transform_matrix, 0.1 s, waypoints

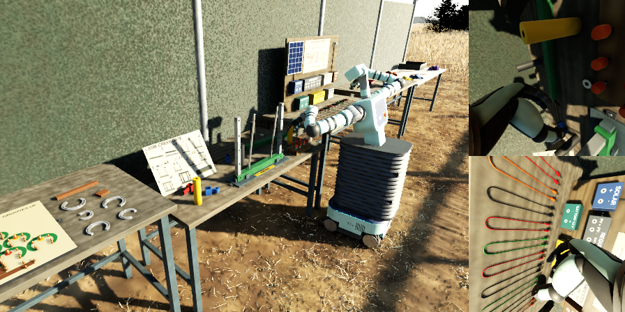R 352 -536 350, -3 -72 -69, 89 30 -35, 15, tips 14 20 90, 14 59 92, 6 36 62. L 488 361 177, 5 81 -59, -96 21 20, 46, tips 13 -10 104, 20 -68 105, 5 -69 105. Base. Camera -501 2184 883, 59 -70 -41, -77 -64 -2
right matrix: -0.453 0.891 -0.030 0.352 0.628 0.295 -0.720 -0.536 -0.633 -0.345 -0.693 0.350; gripper: 0.015; thumb: 0.014 0.020 0.090; index: 0.014 0.059 0.092; middle: 0.006 0.036 0.062
left matrix: -0.279 -0.959 0.054 0.488 -0.553 0.206 0.807 0.361 -0.785 0.195 -0.588 0.177; gripper: 0.046; thumb: 0.013 -0.010 0.104; index: 0.020 -0.068 0.105; middle: 0.005 -0.069 0.105
base: 0.000 0.000 0.000

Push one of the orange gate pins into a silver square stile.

right matrix: -0.457 0.889 -0.031 0.352 0.623 0.295 -0.725 -0.536 -0.635 -0.350 -0.689 0.350; index: 0.015 0.059 0.091
left matrix: -0.282 -0.958 0.052 0.486 -0.599 0.218 0.771 0.359 -0.750 0.186 -0.635 0.174
